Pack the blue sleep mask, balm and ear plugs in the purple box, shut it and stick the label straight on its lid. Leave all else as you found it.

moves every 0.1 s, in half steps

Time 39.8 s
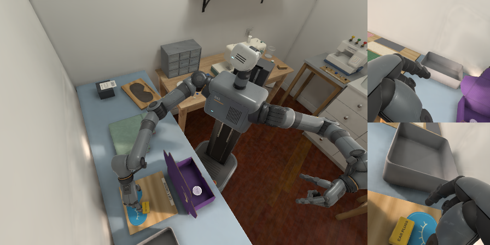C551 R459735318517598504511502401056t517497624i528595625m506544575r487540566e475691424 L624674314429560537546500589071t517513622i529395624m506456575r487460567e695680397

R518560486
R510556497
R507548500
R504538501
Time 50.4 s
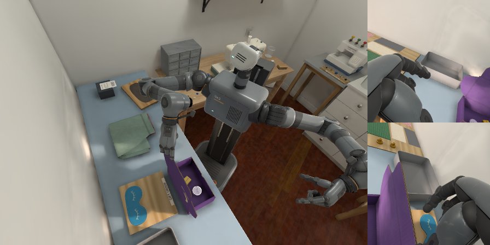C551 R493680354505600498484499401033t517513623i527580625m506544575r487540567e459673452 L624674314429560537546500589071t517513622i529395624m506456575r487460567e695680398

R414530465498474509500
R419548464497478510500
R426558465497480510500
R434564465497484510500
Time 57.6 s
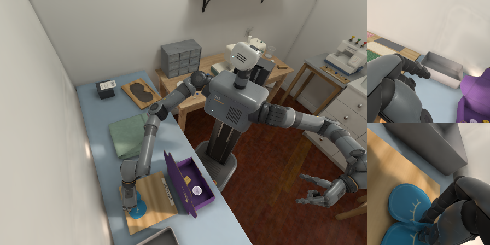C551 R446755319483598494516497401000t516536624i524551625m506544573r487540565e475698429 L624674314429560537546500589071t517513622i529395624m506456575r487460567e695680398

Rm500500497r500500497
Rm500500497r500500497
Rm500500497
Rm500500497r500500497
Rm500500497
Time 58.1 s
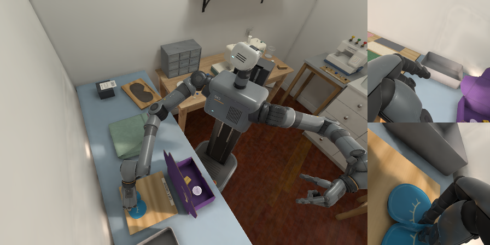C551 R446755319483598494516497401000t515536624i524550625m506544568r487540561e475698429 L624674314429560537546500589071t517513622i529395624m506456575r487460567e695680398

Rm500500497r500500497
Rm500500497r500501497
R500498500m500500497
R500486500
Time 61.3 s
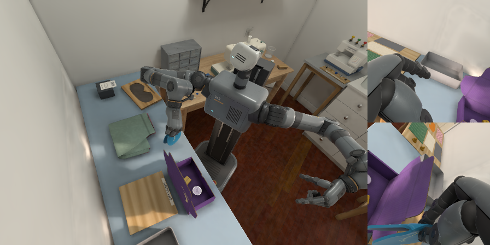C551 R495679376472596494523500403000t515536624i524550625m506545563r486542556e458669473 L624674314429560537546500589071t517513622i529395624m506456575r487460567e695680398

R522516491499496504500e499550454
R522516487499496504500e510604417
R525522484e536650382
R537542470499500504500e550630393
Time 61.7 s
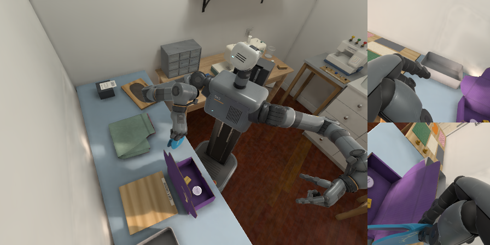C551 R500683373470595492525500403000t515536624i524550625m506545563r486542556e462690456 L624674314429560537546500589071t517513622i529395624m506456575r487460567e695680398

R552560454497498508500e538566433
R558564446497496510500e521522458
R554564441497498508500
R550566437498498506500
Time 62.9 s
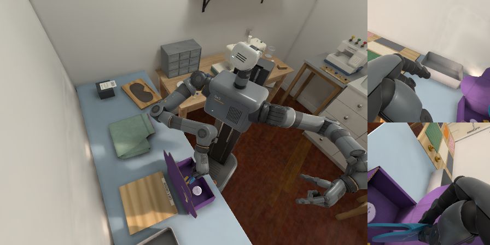C551 R524715343459591488529500404000t515536624i524550625m506545563r486542556e476702430 L624674314429560537546500589071t517513622i529395624m506456575r487460567e695680398

hold
hold
hold
hold
R501518496
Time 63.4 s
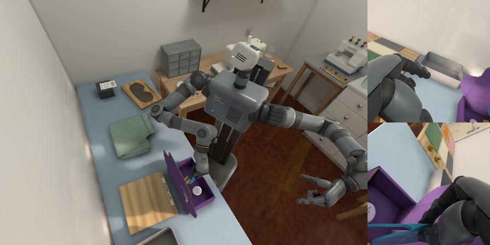C551 R524715343460591488529500404000t515536624i524550625m506545563r486542556e476702431 L624674314429560537546500589071t517513622i529395624m506456575r487460567e695680398

R503536492
R504554491
R503566490
R499570494
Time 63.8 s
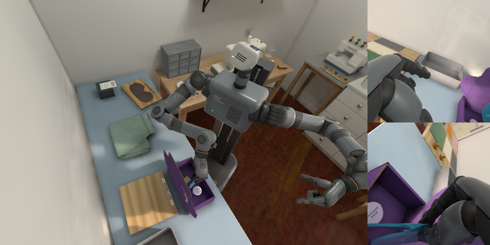C551 R525726341460591488529500404000t515536624i524550625m506545563r486542556e477706432 L624674314429560537546500589071t517513622i529395624m506456575r487460567e695680398

R493566502
R486562512
R478558519
R476552522
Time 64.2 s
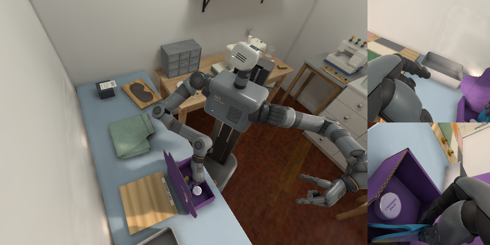C551 R523738343459591488529500404000t515536624i524550625m506545563r486542556e477711440 L624674314429560537546500589071t517513622i529395624m506456575r487460567e695680398

R476546522
R479542522
R480540520
R484532515
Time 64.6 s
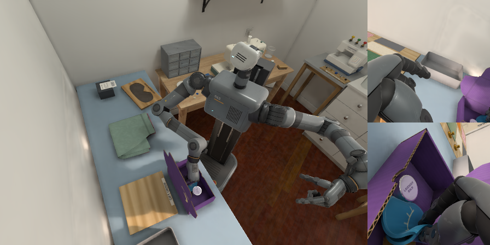C551 R517750348460591488529500404000t515536624i524550625m506545563r486542556e476714448 L624674314429560537546500589071t517513622i529395624m506456575r487460567e695680398

R487522510i499485493
R492512507t502510496i499492496m500499503r500499502
Rt502498499i501507500m500498507r500499505
Rt502490500i502516501m500500507r500500507
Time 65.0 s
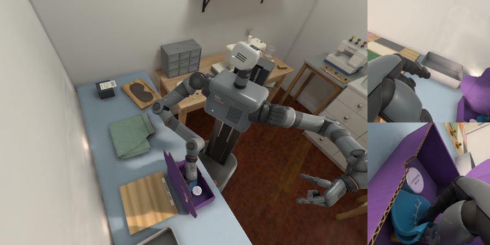C551 R516752350459591487529499404000t515536623i524551625m506544566r487542558e475714451 L625674314429560537546500589071t517513622i529395624m506456575r487460567e695680398

Rt502488500i502517500m500499508r500500507
Rt502488500i502518500m500500506r500499505
Rt500495500i501515500r500498504
Rt500499500i501512500r500499502
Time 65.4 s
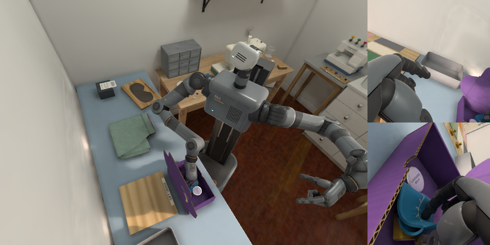C551 R516752350460591487529499404015t517524623i525568624m506543575r487541566e475714451 L624674314429560537546500589071t517513622i529395624m506456575r487460567e695680398

R498502499t500499500i501510501
R499488502
R498470506t500499500i500502501
R500452510i500495500e485478494
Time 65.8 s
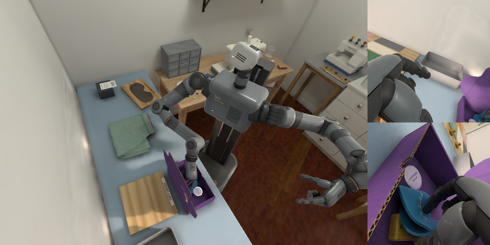C551 R515750350460591488529500404020t517524623i526577624m506543575r487540566e474713451 L624674314429560537546500589071t517513622i529395624m506456575r487460567e695680398

R502442514t500504500i500498500
R500436513t500510498i499493499m500500497r500500498
R500438513t499500500i500499500m500501500r500500501
R502450511t500497500i500497500r500500501
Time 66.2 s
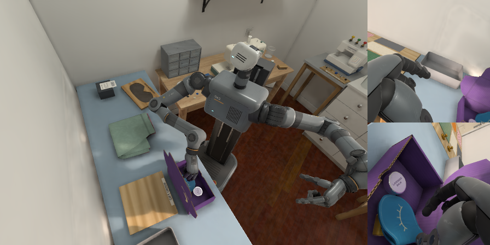C551 R516736353460591487529499404012t517529623i526571624m506544573r487540566e471708450 L624674314429560537546500589071t517513622i529395624m506456575r487460567e695680398

R501462508t500498501i500500501m500500501r500500501
R499480504t501505499i500495499m500500499r500500498
Rt500498500i500498500m500499500r500500499
Rm500500501r500500501
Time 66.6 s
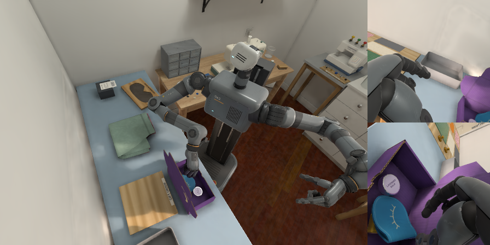C551 R515731354460591488529500404011t517528623i525568624m506544574r487540566e470707449 L624674314429560537546500589071t517513622i529395624m506456575r487460567e695680398

Rm500500501r500500501
B499500499
B494500489
B484500471
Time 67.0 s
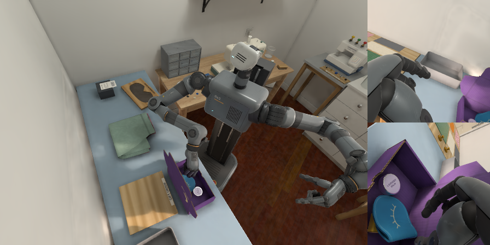C551 R515731355459591488528500404017t517524623i526569625m506544575r487540567e471707451 L624674314429560537547500588071t517513622i529395624m506456575r487460567e695680398

L499498504 B475501453
R501496508 L500496507 B470502444
B470502447
B475501459
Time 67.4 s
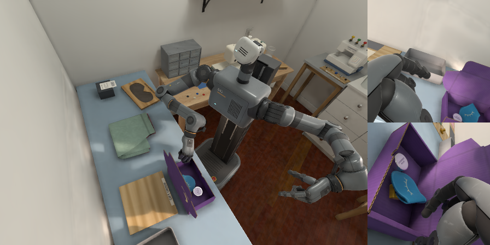C551 R509731378458591494512499401017t517523623i526569625m506544575r487540567e481707479 L610674320436560548560500580071t517513622i529395624m506456575r487460567e694680390

B486500478
R500502493
R498502493501500498500 L499502494
hold
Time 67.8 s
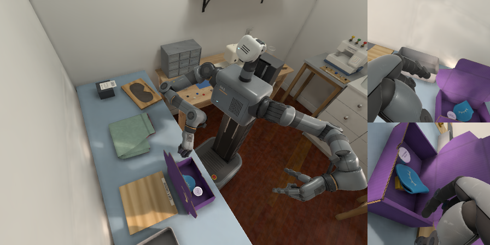C551 R509731383458591496509500400017t517523623i526569625m506544575r487540567e484707486 L607674322438560551563500578071t517513622i529395624m506456575r487460567e694680389

hold
hold
hold
hold
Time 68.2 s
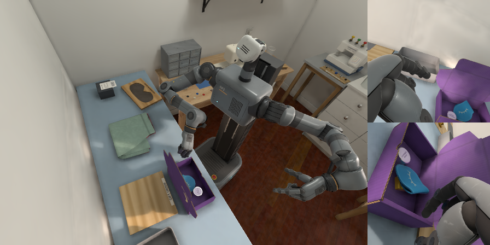C551 R509731383458591496509500400017t517523623i526569625m506544575r487540567e484707485 L608674322438560550563500578071t517513622i529395624m506456575r487460567e694680389

hold
hold
hold
R495496504496506495500 L489506492t500495501i499510501e496510489
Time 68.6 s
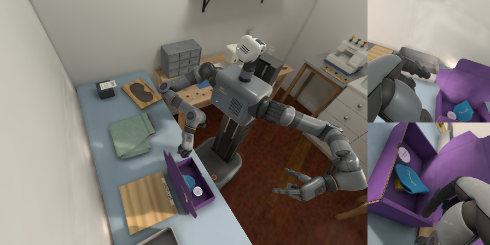C551 R509731383458591496509500400017t517523623i526569625m506544575r487540567e484707485 L607674322438560550563500578071t517513622i529395624m506456575r487460567e694680389

R489494504491512488500 L475512484t500490502i499515502e486524472
R484492508488516483500 L461518476t500490501i499516501e480530463
R480490510484520481500 L451524468500498500500t500488500i499513500e480518460
R479490512483522480500 L450524467t500488500i499511500e485498464
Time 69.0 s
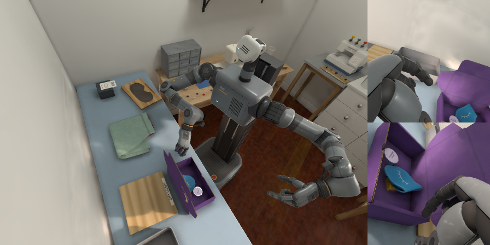C551 R507729384467594493498492400017t517523623i526569625m506544575r487540567e486709491 L601677317438560551563500578053t517503624i527411625m506456575r487460567e690684381

R479488512482522477500 L450524467500498500500t500487500i499512500e486486465
R479488512482522477500 L451524466t500486500i499512500e486482465
R479490512483524480500 L451524466499496502500t500488500i499512500e484484465
R479490512483524480500 L451526466t500490500i500505500e484482468
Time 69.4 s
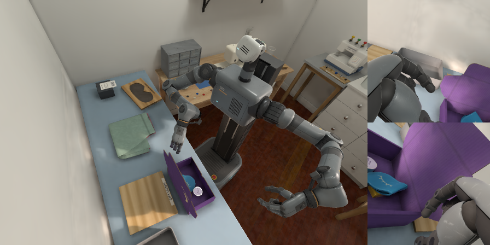C551 R502727387483597484476480405017t517523623i526569625m506544575r487540567e489713499 L588683309437559550562500578028t517486623i526427625m506456575r487460567e686681373

R480488510484522478500 L452524467502496501500t500492500i500504500e482478467
R480490513484522478500 L451524466t500503500e479478464
R480490513483522480500 L448524466t500494499i499511497m500500498r500500498e473476460
R479490512481522478500 L448526466499498502500t500499500i500501500m500500499r500500499e472472461
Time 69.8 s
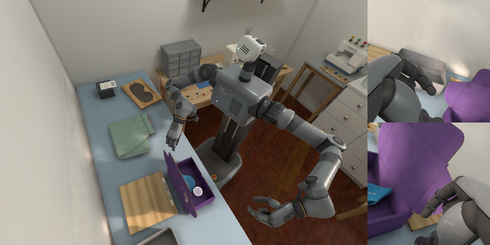C551 R498724389495596473456473414017t517523623i526569625m506544575r487540567e494717506 L577688301436559550561499579021t517482623i525432625m506456575r487460567e681676364

R479490512482522477500 L451524466t500495500m500501500r500501500
R480490513484522478500 L451524466500496500500t500495500i500502500m500500501r500500501
R480490513483522480500 L450524467t501486497i499513496m500500497r500500498
R480490513483524480500 L450524467t500499500i500498500m500499500r500499500
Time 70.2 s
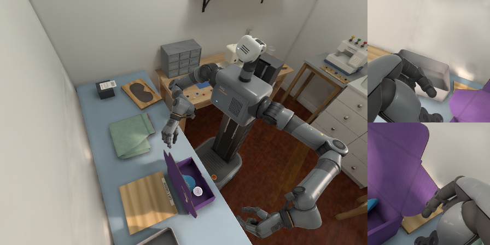C551 R494722391505592460438472427017t517523623i526569625m506544575r487540567e500721511 L566694294435558549560499580010t517474623i525438624m506456574r487460566e673670355

R480492513484524478500 L451524466499498502500m500500501r500500501
R480492510484522478500 L452524464500496503500
R481492508483522480500 L451526466r500500501
R481492506481522478500 L448528473
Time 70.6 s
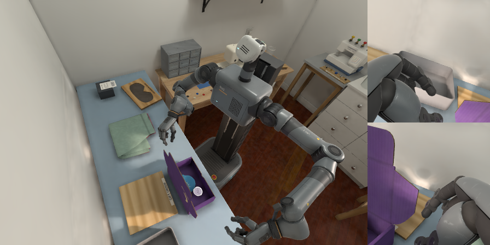C551 R490719393512584447422475443017t517523623i526569625m506544575r487540567e507726513 L555699286434558548559500581016t517476623i525431625m506456575r487460567e664670347

R482494501482522477500 L446528482500498500500t500501500
R481494498484522478500 L446528492
R482494497484524478500 L447530500
R482496491483524480500 L453530510
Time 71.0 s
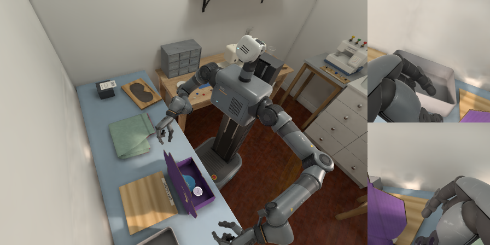C551 R486718393515574434410484461017t517523623i526569625m506544575r487540567e514732511 L544706284434557548559500581016t517476623i526431625m506456575r487460567e655678342

R482498487483522480500e525520476 L456530515
R485496484484522478500 L457530520
R483496482483522480500 L457526520e483506492
R486498485486518482500 L466522515
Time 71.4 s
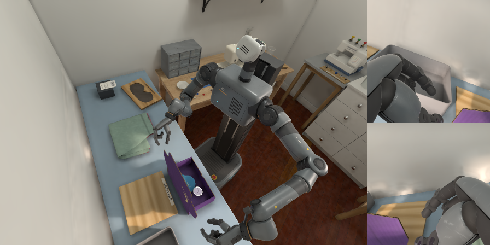C551 R483717389514564424403494476017t517523623i526569625m506544575r487540567e520737505 L535711287434557548558500581016t517476623i526431625m506456575r487460567e651681341

R490500490490514487500 L476516512
R495498496495508494500 L487510508
hold
R500498500
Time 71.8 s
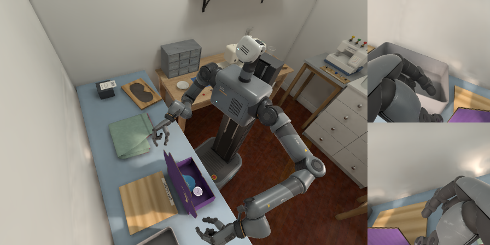C551 R481716387512558419401500485017t517523623i526569625m506544575r487540567e522739502 L531714289434557548558500581016t517476623i526431625m506456575r487460567e649682340

hold
hold
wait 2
L503498500
hold
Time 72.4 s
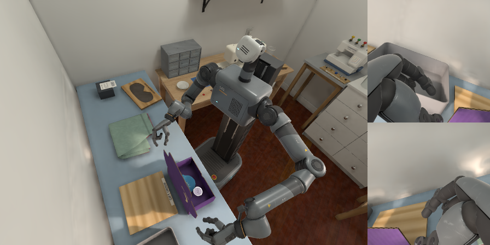C551 R481716387512558419401500485017t517523623i526569625m506544575r487540567e522739501 L531714289433557548558500581016t517476623i526431625m506456575r487460567e649682340

hold
hold
R504500491 L496500509
R509502482 L491500518
R515502474 L486500525
